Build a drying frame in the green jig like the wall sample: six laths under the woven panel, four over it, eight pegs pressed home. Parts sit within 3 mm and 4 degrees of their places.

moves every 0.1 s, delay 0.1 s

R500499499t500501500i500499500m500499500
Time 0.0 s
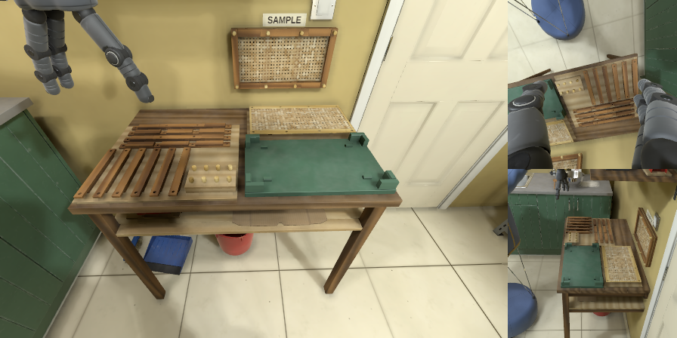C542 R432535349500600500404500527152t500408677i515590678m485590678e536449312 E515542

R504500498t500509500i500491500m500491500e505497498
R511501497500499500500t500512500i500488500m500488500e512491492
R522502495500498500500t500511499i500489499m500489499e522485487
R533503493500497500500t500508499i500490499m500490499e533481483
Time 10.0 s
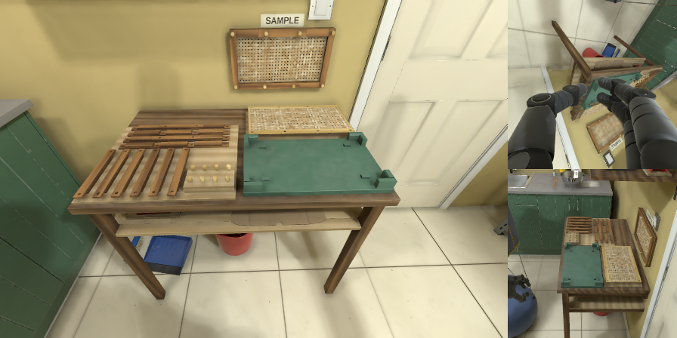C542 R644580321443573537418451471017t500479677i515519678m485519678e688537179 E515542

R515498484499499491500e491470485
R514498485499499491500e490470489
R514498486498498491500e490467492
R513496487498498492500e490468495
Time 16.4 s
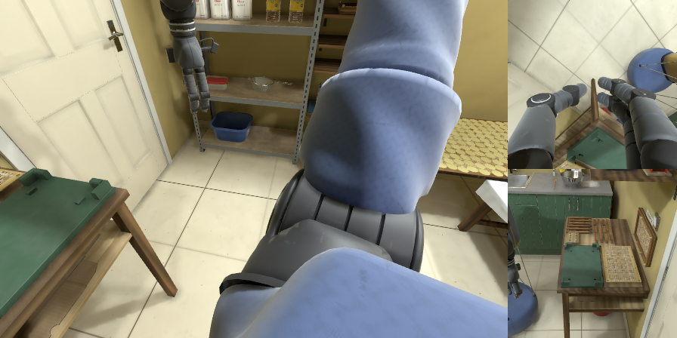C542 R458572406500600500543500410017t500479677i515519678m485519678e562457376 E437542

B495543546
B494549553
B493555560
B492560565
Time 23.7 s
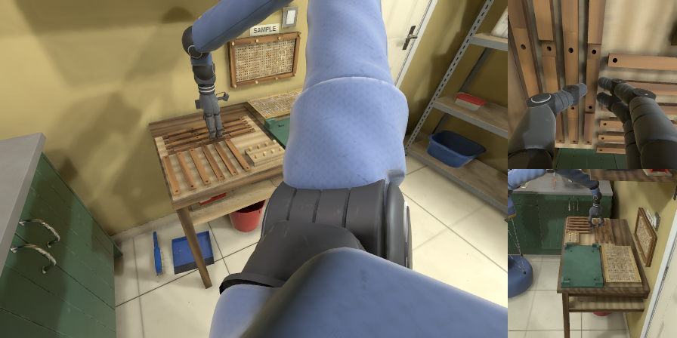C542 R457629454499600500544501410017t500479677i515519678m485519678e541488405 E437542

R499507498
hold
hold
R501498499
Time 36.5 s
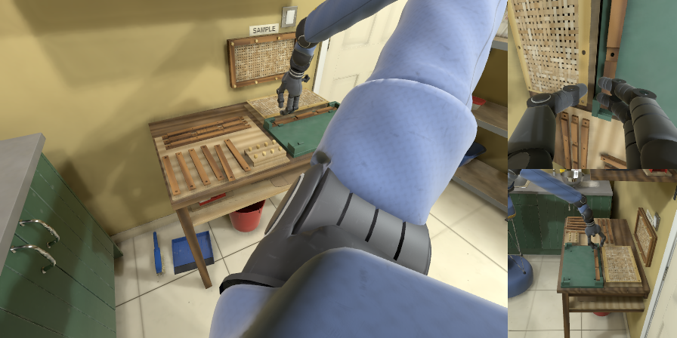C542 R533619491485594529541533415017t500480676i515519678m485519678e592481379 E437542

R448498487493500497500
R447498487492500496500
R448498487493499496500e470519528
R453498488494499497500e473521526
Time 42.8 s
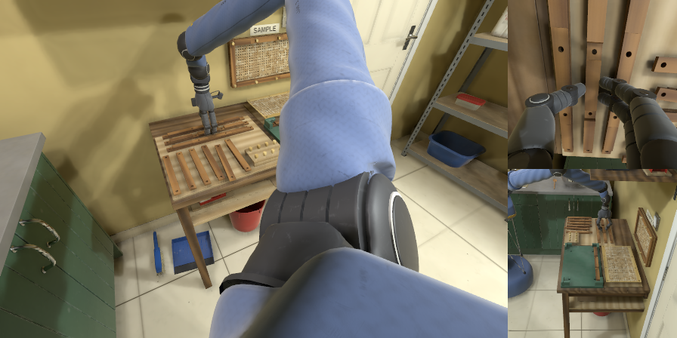C542 R449633470499600501544501410021t500476677i515520679m485520678e530495409 E437542

Rt500516494i500491496m500492496
Rt500516494i500490496m500491496
Rt500514495m500490497
hold
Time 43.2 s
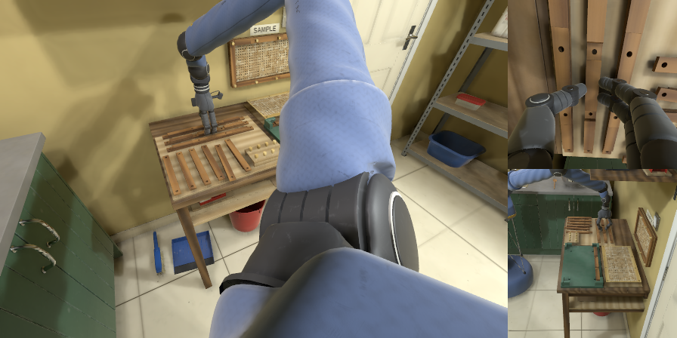C542 R449634470499600501544501410018t500479676i515520678m485520677e530495409 E437542

hold
R501492499
R501485499
R504476498
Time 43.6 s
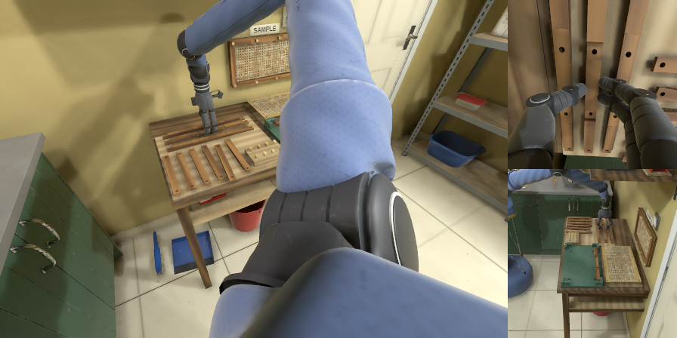C542 R449631470499600501544501410018t500479676i515520678m485520678e530494409 E437542

R509469497
R520469496
R531476496
R540485495
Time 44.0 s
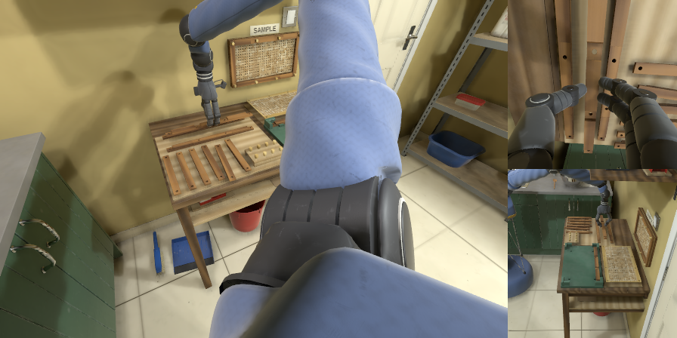C542 R456621469499600501544502410018t500479676i515520678m485520678e537489406 E437542

R546492495e533498494
R548496494e528491490
R549497494e524486487
R551497494e527490487
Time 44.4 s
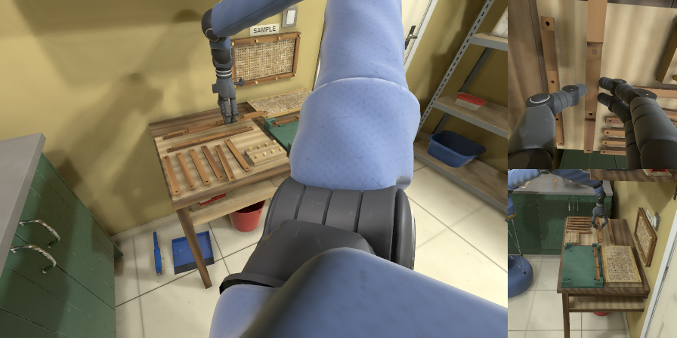C542 R478618467498600501544502410018t500479676i515520678m485520678e556485400 E437542

R551497494
R552498494
R552499495
R552498494
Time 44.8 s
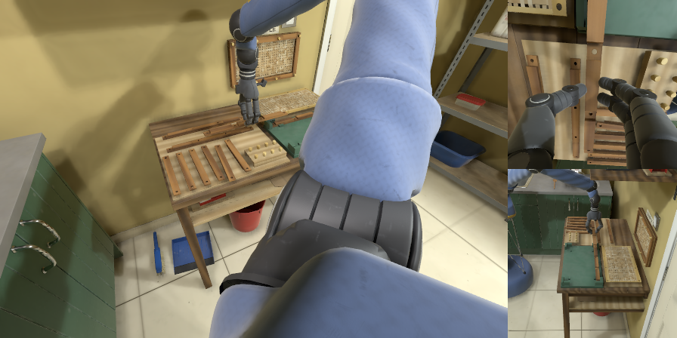C542 R500619465498600501544502410018t500479676i515520678m485520678e572482392 E437542

R552498494
R552498494
R551498494
R552497494
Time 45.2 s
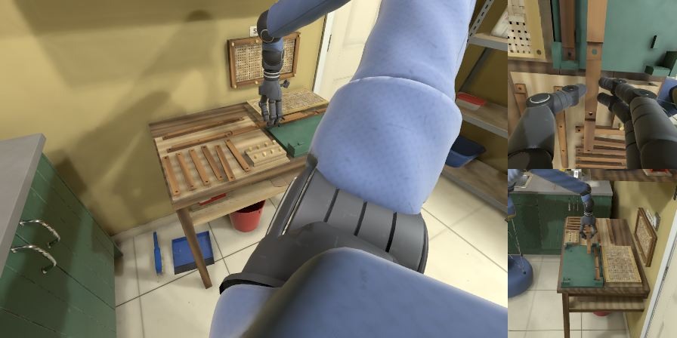C542 R520619463498600501544502410018t500479676i515520678m485520678e581479386 E437542

R552498494
R552498495
R552498495
R552497495
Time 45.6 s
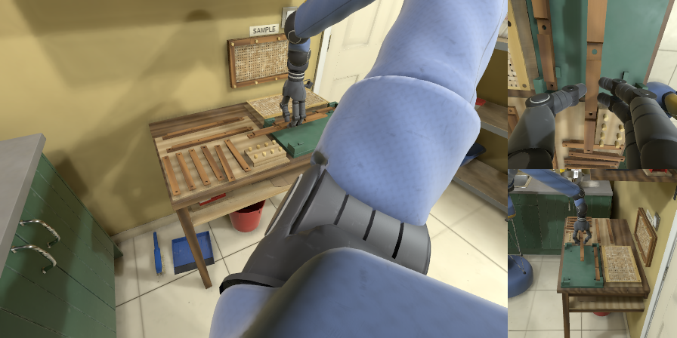C542 R542619461499600501544502410018t500479676i515520678m485520678e589475377 E437542

R552498494
R552498494500500499500
R551498494
R550499495
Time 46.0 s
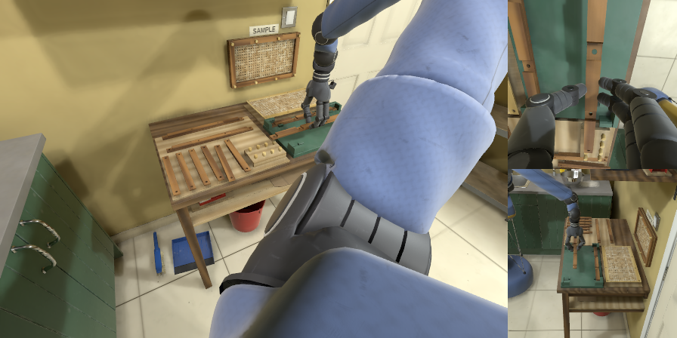C542 R565619459499600501544501410018t500479676i515520678m485520678e596471369 E437542

R547501495
R537504496
R527506496
R515506497
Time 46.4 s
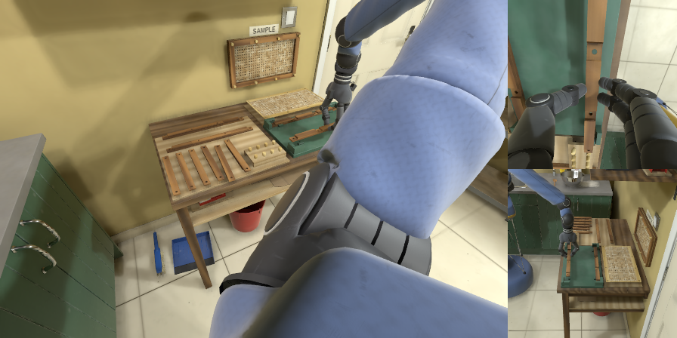C542 R584621457499600501544501410018t500479676i515520678m485520678e600470363 E437542

R506504498
R501501499
hold
R500498499
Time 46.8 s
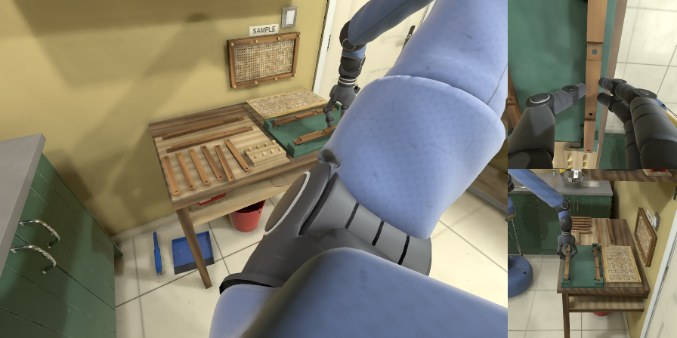C542 R586623457499600501544501410018t500479676i515520678m485520678e601471363 E437542

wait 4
R500498500
R499498500
hold
hold
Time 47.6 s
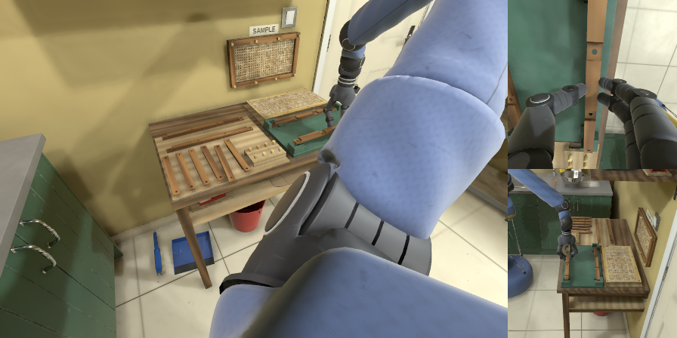C542 R586623457499600501544501410018t500479676i515520678m485520678e601471364 E437542

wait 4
R500503499
R500508499500501501500
R500511499
R500511499
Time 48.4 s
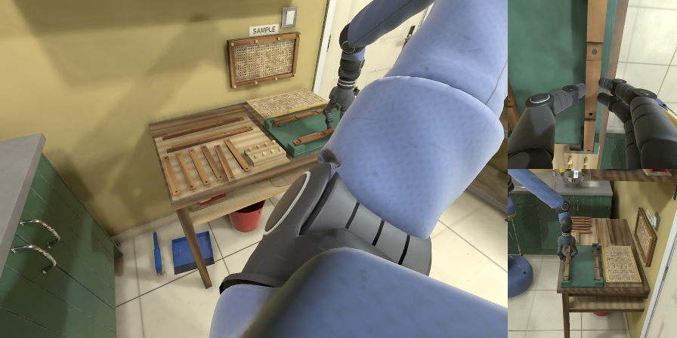C542 R586626457498600501543501410018t500479676i515520678m485520678e602473365 E437542

R500510499
R500509499
R500507499
R499505499
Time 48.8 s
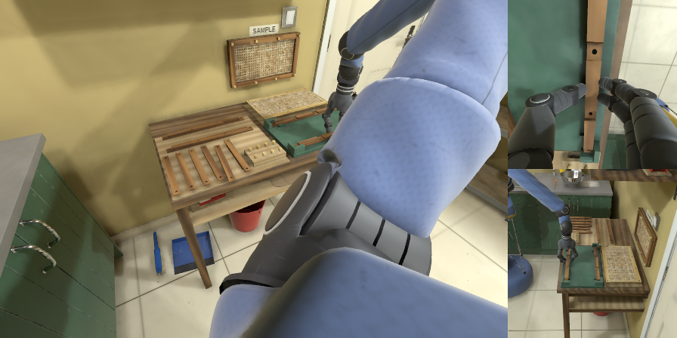C542 R586630457499600501543501410018t500479676i515520678m485520678e602475366 E437542

R499502499
hold
hold
R500498499t500507498i500494498m500495498
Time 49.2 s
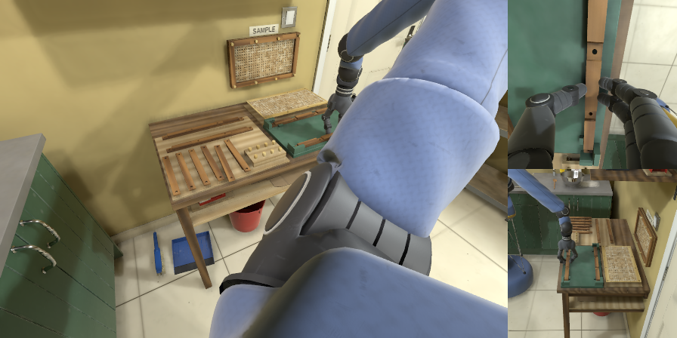C542 R586632457499600501543501410018t500479676i515520678m485520678e602476367 E437542

Rt500501500i500499500m500499500
Rt500499500i500502500m500502500
Rt500498500i500503500m500503500
R499498499t500497500i500503500m500503500
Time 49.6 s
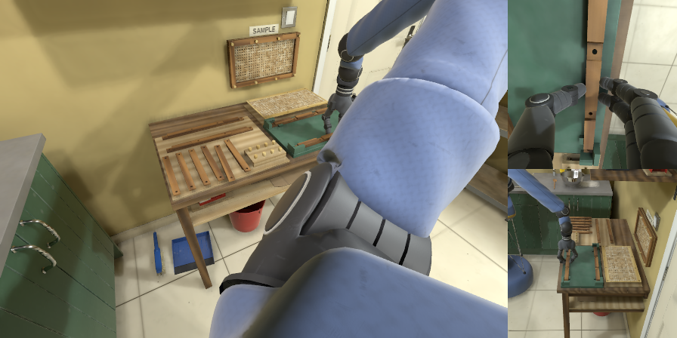C542 R586631457498600501543501410023t500477676i515522678m485522678e602476367 E437542

hold
R500497499i500502500
R500492499m500501500
R498486498t500499500
